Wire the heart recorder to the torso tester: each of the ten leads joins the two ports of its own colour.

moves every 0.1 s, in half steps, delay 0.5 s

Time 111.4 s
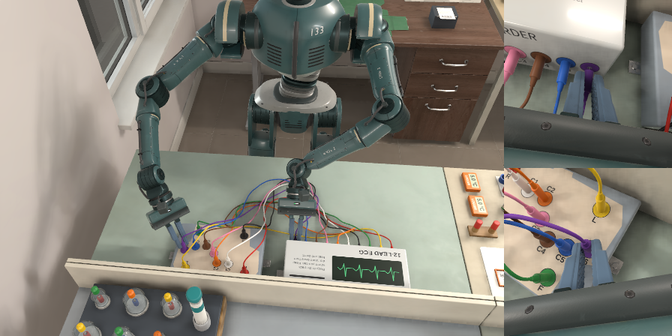C548 R440771422536576446417499445011e415710524 L522777428491564424401500512011e588700480

R500524503506500500500 L499498483497498500500
R500514503 L500498492497500500500
R501506501503500500510 L501500496500500500510
R501504501503500500507 L500500497500500500507e496492499
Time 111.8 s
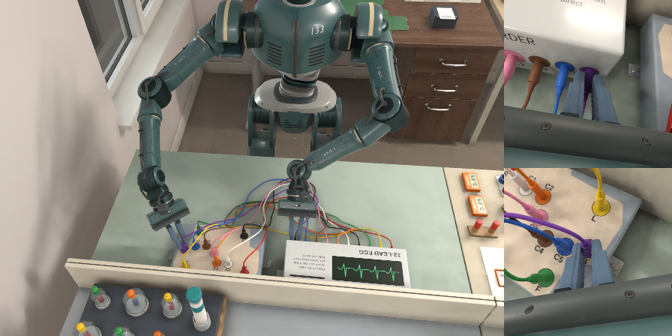C548 R440772422536576445417499444011e416712524 L521777426491564424401500512011e587700480

hold
R500498500500500500500
R500498500
hold
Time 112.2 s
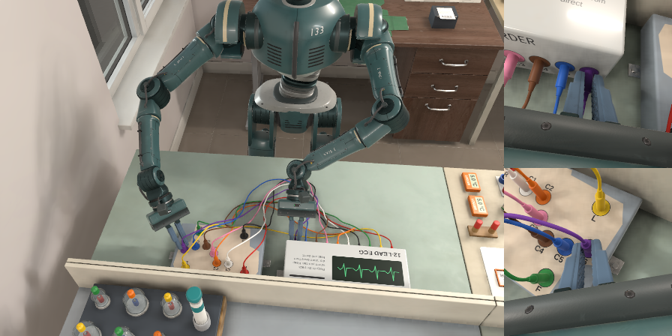C548 R440772422536576446417500445011e415711524 L521777426491564424401500512011e588700480

hold
hold
hold
R496488504 L503488511
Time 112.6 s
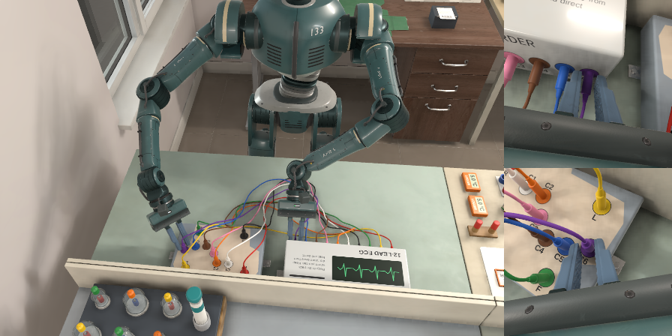C548 R440772422536576446417500445018e415711524 L521777426491564424401500512018e587699479

R493472510 L509474522
R489454517e473470521 L524458536
R488442527 L542448546
R483430542 L563442552
R483426557500500500540 L580440554500498500540
R482432570500500500540 L594442554501498499540
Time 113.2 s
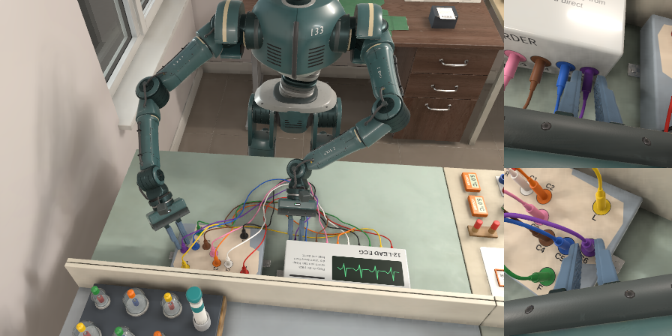C548 R440771423536576446417500445018e415711525 L522775427491564424401500512018e588699479

R484444580500498500540 L600448551501500499540
R484458588501498499540 L605454548500500500540
R487472594501500499540 L605458545500500500540
R491486587501500499540 L598464538500500500540e612492573
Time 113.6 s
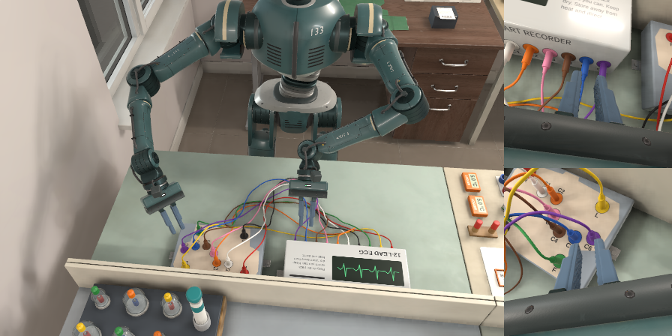C548 R437758430536576446417500445018e408704531 L532764437491564424401500512018e599691479

R493496575500500500534 L588472531
R495504555 L566480523e575506566
R496506540 L544486514e549512550
R498506520 L523494505e525514529
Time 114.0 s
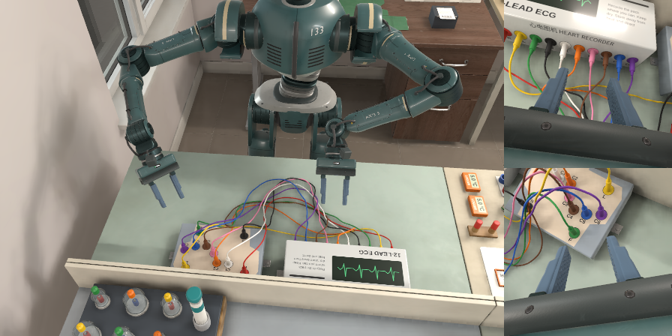C548 R434747447536576446417500444052e399697547 L553753447491564424401499512054e621682486

hold
R500502500 L500502500
L500500500
hold
